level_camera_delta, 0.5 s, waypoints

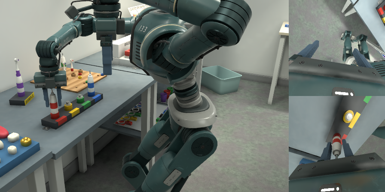R -338 493 1046, 0 100 0, 98 0 22, 34. L -92 243 767, 0 100 0, -8 0 100, 110. Base. Camera 1381, 1 40 92, 100 -1 0

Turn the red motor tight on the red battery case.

R499500500500370500502 B500500500
